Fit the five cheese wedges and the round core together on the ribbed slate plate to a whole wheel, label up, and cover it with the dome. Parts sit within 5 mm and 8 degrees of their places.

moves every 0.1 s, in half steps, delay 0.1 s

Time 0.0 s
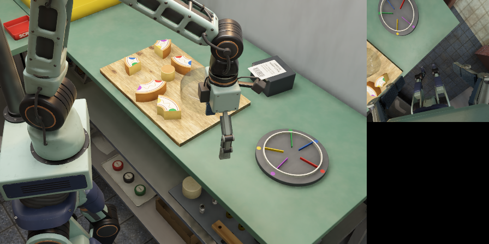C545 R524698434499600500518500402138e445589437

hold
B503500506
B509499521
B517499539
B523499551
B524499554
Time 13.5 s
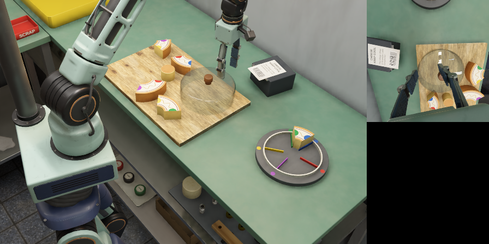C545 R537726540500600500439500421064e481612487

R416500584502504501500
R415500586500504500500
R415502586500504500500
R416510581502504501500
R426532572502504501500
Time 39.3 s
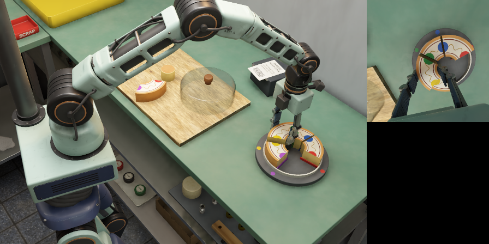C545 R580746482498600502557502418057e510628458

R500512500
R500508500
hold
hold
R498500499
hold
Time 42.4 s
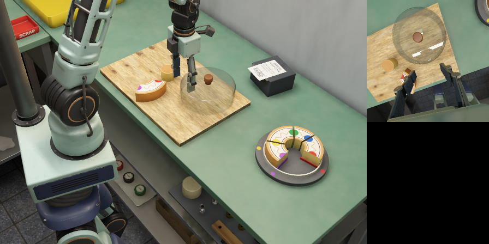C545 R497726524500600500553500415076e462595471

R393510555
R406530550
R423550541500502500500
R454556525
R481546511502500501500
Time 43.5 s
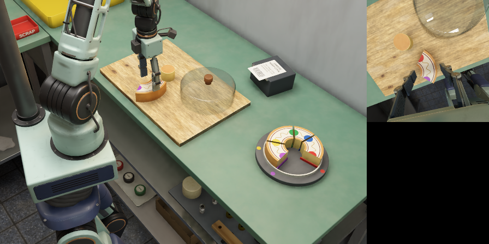C545 R474739536500600500552500415076e459599484

R504520501
R504532501
R502536501
R500532500
R500522500500500500477
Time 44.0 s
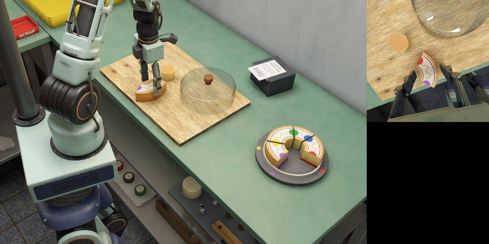C545 R475745536500600500552500415076e461602488

R500512500
hold
hold
hold
hold
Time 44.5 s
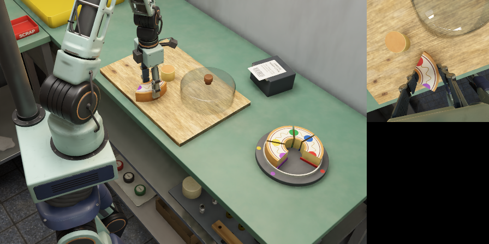C545 R475748536500600500552500415058e462604490

R500500500500500500493
R500500500500500500504
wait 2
R500470500e499486476
R503436497
R513412490
R528410479500502500500
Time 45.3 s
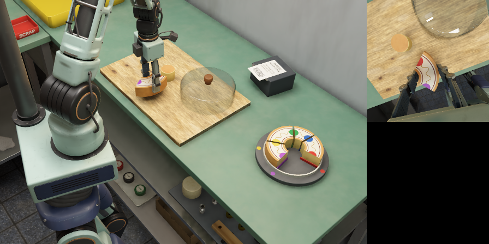C545 R475739536500600500552500415058e461601485

R558430460499506502500
R585456440499510502500
R601480430500512500500
R604492425500512500500
R602500425498512499500
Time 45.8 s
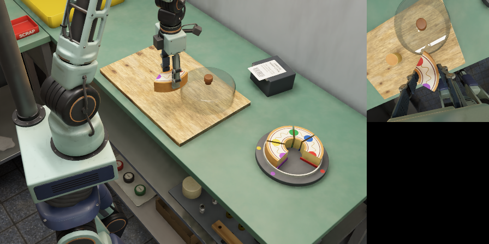C545 R495726522499600501546501411058e461594470

R604500425498512499500
R602500428498512499500
R602498428498512499500
R600500427498512499500
R603498427500512497500
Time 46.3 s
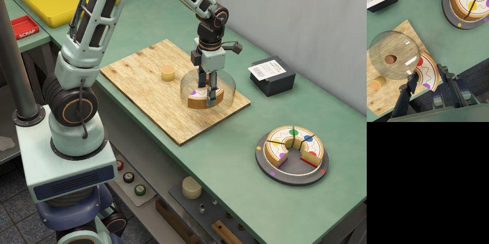C545 R523726502499600500535500406058e470596464

R602498428498512499500
R602498428498512499500
R603500427498512499500
R600498427501512498500
R603498427500514497500
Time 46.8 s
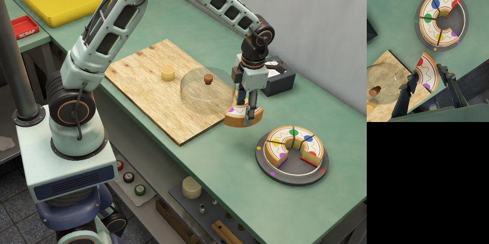C545 R554726481499600500523500403058e487604458

R603498427500514497500
R601500430498512499500
R602504428498512499500
R595520433500510497500
R582534443500508497500
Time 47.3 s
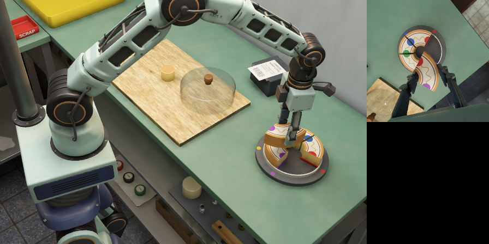C545 R579727463499600499513500401058e500615453

R552542465
R524542483500502497500
R507526498
hold
hold
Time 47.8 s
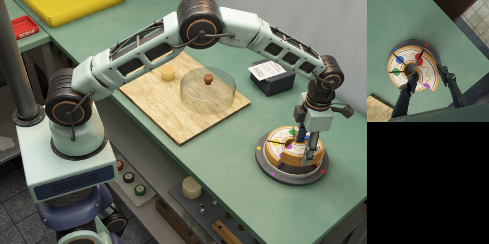C545 R589736456500600500509500400058e510627450

hold
hold
R500502500
R500508500500498500500
R500518500
R500528500
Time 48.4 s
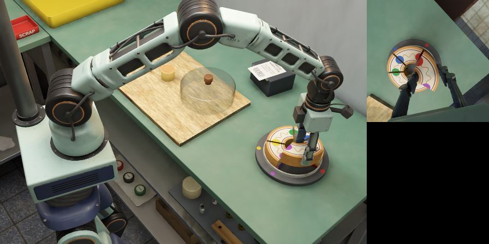C545 R589738456500600500510500401058e511627450

R500534500
R500536500
R499532502
R500522500
R500512500
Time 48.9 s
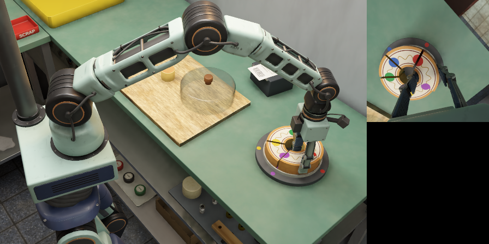C545 R589747456500600500510500401058e513631450

R500508500
hold
R500500500
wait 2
R500500500500500500512
hold
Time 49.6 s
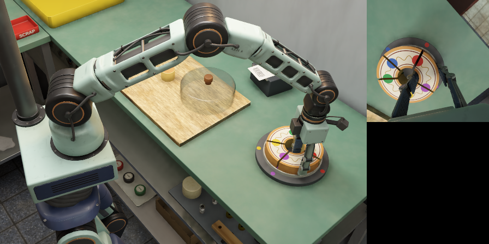C545 R589748456500600500510500401058e514632450

hold
hold
hold
hold
R500472500
R499440502
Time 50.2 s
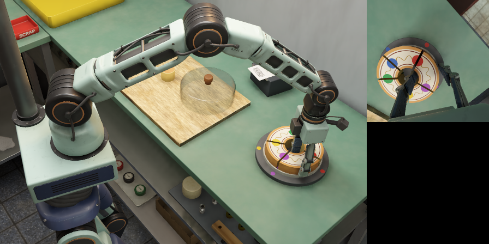C545 R589748456500600500510500401070e514632450

R490418510
R478418521
R457432547
R433452570
R421476585
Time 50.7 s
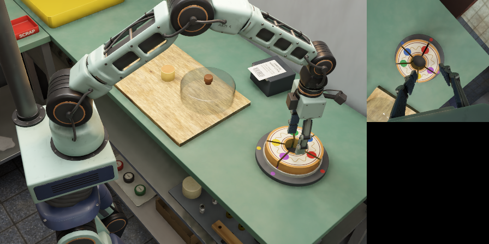C545 R580727466500600500510500401070e502617454

R419492587
R418500588
R417500587
R417500587
R415500588502500501500
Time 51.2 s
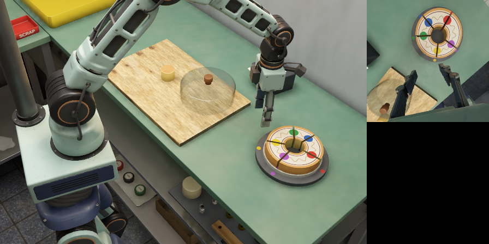C545 R559726487500600499510499401070e491608462

R418500588
R417500590
R417500587
R417500587
R417500590
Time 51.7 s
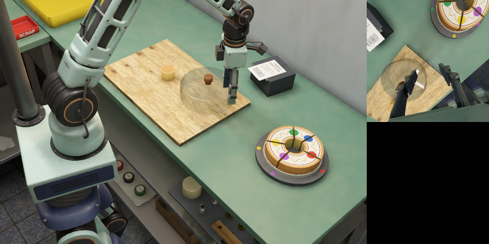C545 R536726511500600500510500401070e479603471

R418500588
R417500590
R417500587
R415500588
R418500588
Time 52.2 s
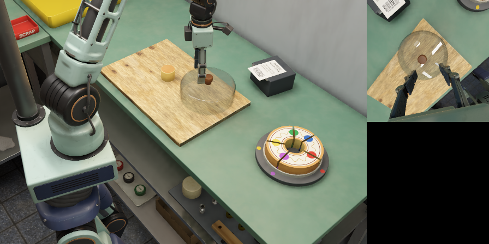C545 R514726535500600499510499401070e470602480

R418502588
R418510585
R426528579
R441546563
R466550539
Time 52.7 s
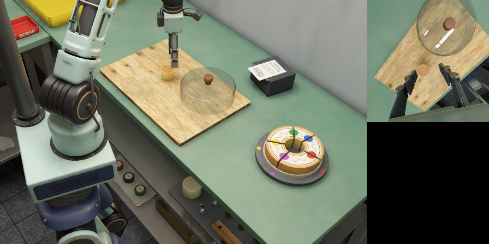C545 R492730557500600499510499401070e463606493

R483544517
R497524503
R500508500
R500500500
hold
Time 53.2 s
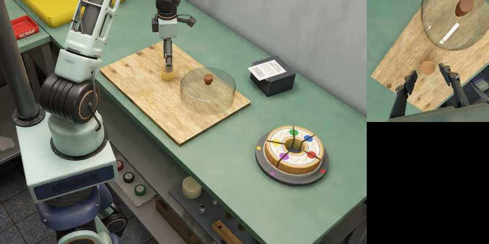C545 R489738561500600500510500401070e463611499

hold
hold
R501500498
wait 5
R500506500503500500500
R500514500
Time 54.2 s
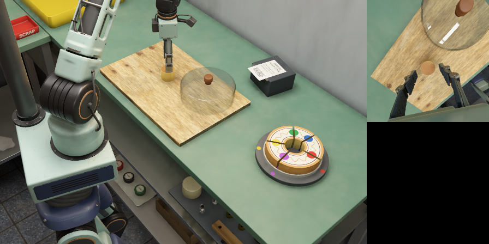C545 R489738561500600500510500401070e463611499

R500522500
R500524500
R500520500
R500512500500500500474
R500506500
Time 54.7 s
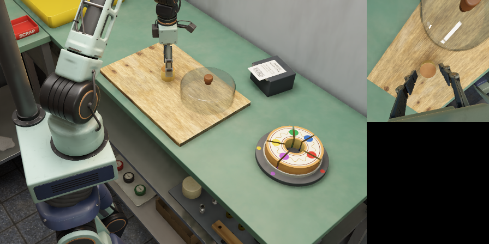C545 R489743561500600501510501401070e464613500

hold
hold
hold
hold
R500500500500500500493
R500500500500500500504
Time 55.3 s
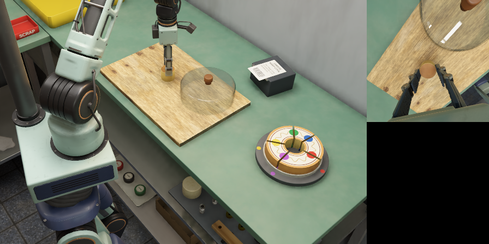C545 R489744561500600501510501401049e464613501

hold
hold
R500480500
R500456500
R503434497
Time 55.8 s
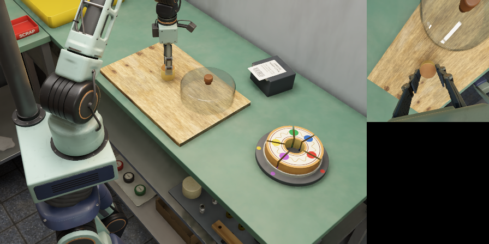C545 R489741561500600501510501401049e464613500

R506422492
R522408479
R540406463
R562432442
R579464428
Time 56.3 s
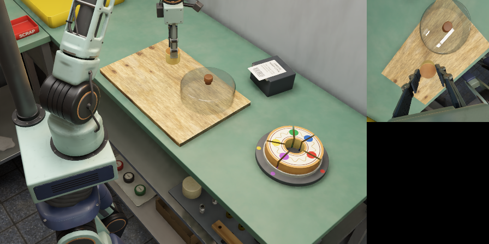C545 R495719555500600501511501401049e461603489

R590486418
R589496415
R589500415
R590500418498500499500
R591500417
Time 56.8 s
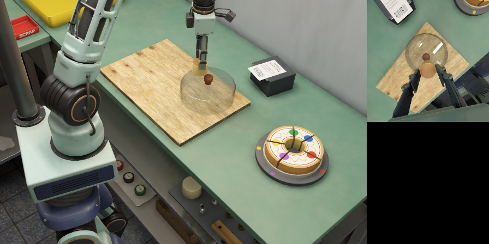C545 R519716533500600501511501401049e467599478

R588500420
R590500418
R588500417
R588500417e544514471
R590500418498500499500e547518471
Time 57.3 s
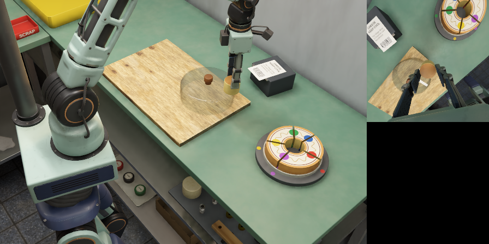C545 R543716511499600501511501401049e477601471

R592500415
R591500417
R590498418
R587500418
R588506417
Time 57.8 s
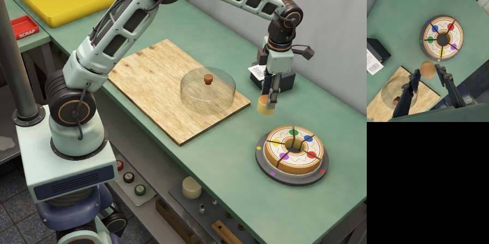C545 R568716488499600500511500401049e491608463

R584518422498500499500
R573544433
R553566453
R531566474
R513550490
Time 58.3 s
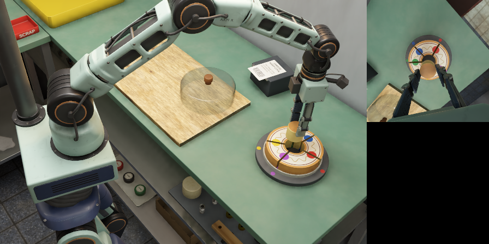C545 R587727471499600500510500401049e506622457

R500524500
hold
R499498502
hold
hold
R502506501
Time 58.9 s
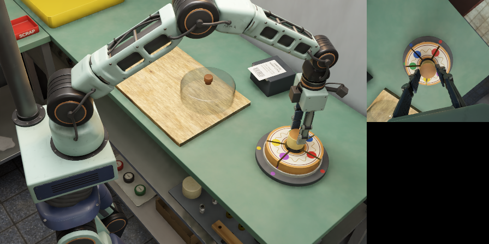C545 R587731470500600500510500401049e508625457

R502514501
R502528501
R500536500
R498538499
R501532498
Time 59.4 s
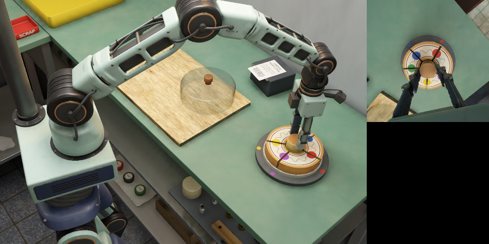C545 R588738470500600500510500401049e510628457

R500524500
R500516500
R500508500
hold
hold
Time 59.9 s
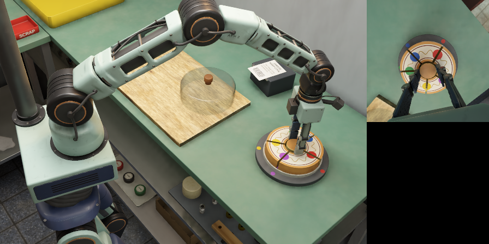C545 R588743470500600500510500401049e511630457

hold
hold
R500502500500500500510
R500502500500500500507
hold
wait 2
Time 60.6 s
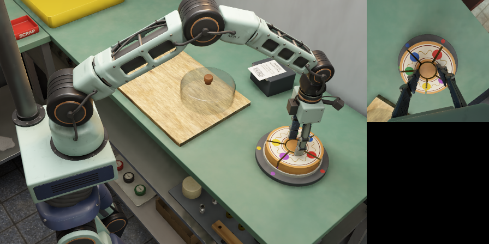C545 R588743470500600500510500401056e511630457

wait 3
R500486500
R499468502
R497446503
R491434508
R477422525
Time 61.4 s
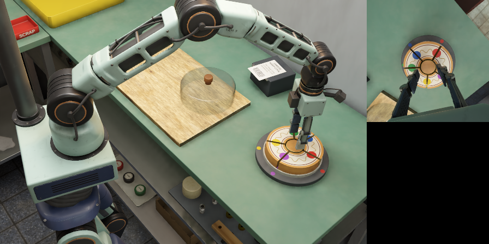C545 R587733471500600500510500401056e508625457

R455418546
R435442568
R420470582
R414492590
R414498590
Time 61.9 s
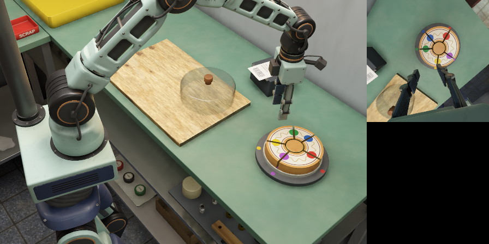C545 R572720487501600500511500401056e497613462

R414500590
R413500592
R415500588
R414500590
R413500592
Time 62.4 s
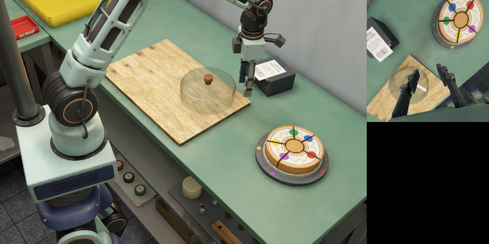C545 R548720511501600500511500401056e484605471

R413502592
R418508585
R427514577
R447524555
R469530532
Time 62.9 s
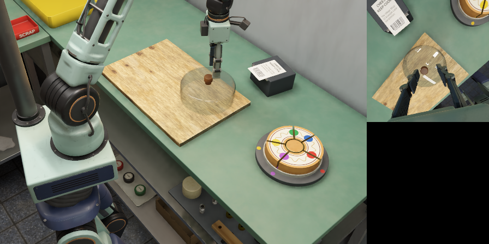C545 R525723535501600499511499401056e474604482

R488520511
hold
R500500500
hold
hold
hold
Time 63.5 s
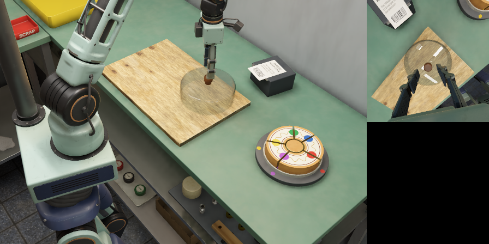C545 R524725536500600500511500401056e474605483

R501508498
R501518498
R501528498
R500532500
R500528500
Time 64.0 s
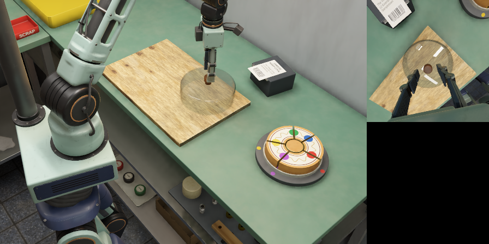C545 R524730536500600500511500401056e475607484

R500520500500500500464
R500512500
hold
hold
hold
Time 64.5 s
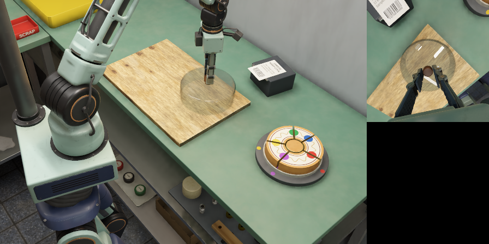C545 R524734536500600500511500401029e477609486

R500478500
R501456498
R505436494
R515430481
R540434460
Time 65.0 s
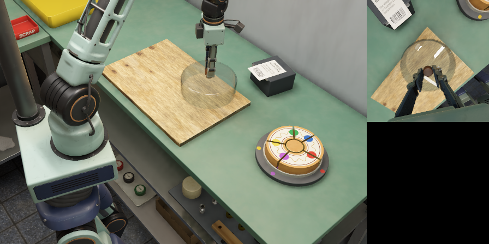C545 R525724535500600500511500401029e475605483

R563448435
R577472421
R581490416
R581500416
R582500415
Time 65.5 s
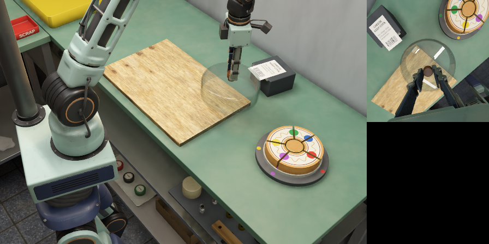C545 R543715516499600500511500401029e478603473

R582498415
R581498413
R583498413
R583498413
R582500415
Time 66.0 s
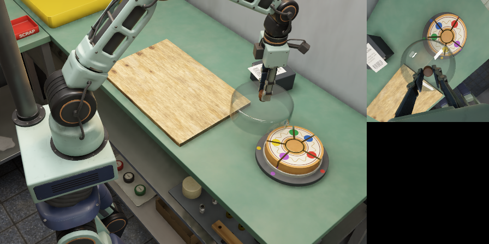C545 R568715491499600500511500401029e492609464

R581502413
R577508418
R567518430
R546526452500500497500
R525530476
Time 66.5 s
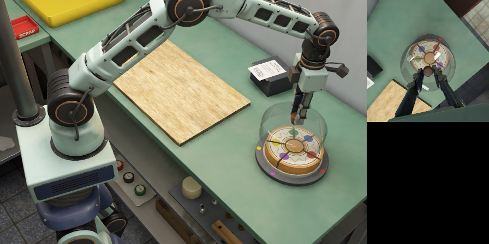C545 R586718472499600500510500401029e503618458

R508518493
R501504498
hold
hold
hold
R502504501
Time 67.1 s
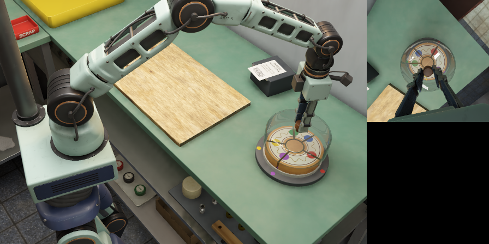C545 R588721470500600500511500401029e505621457

R502514501
R502530501
R500542500
R500542500
R500534500
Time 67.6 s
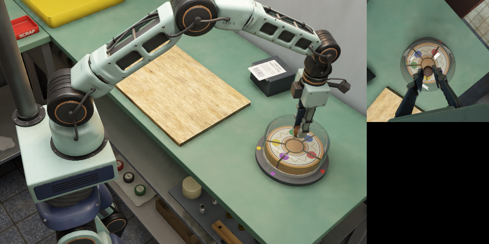C545 R588730470500600500511500401029e508624457

R500526500
R500516500
R500506500
hold
hold
R500502500500500500521
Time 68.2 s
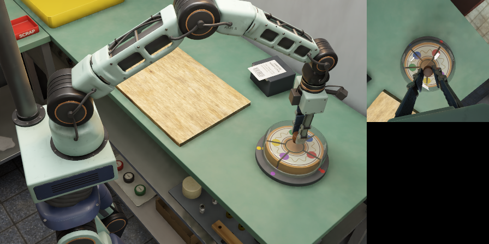C545 R588734470500600500511500401029e509626458

hold
hold
hold
hold
hold
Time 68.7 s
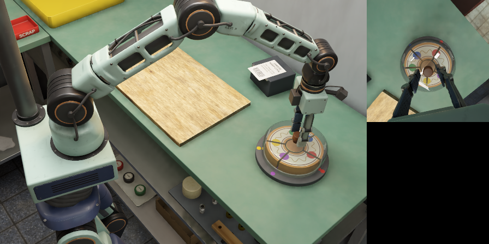C545 R588734470500600500511500401050e509626458

R500488500500500500540
R500466500500500500540
R494440498500500500540
R483424496500500500540
R465426495500500500531
